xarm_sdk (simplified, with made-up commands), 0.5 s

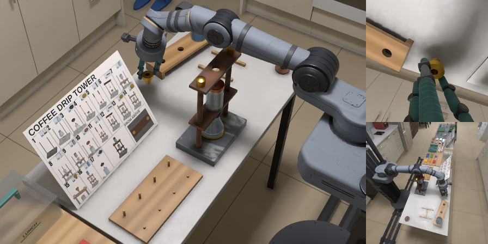R 815 -27 84, 30 -17 -94, -80 49 -34, 49. Base. Camera -72 1065 1369, 37 -56 -74, -83 -55 0
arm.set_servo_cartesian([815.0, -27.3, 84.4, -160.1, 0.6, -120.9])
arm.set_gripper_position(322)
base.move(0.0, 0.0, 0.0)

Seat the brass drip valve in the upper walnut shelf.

arm.set_servo_cartesian([785.8, -22.8, 123.1, -159.9, 0.6, -119.1])
arm.set_gripper_position(304)
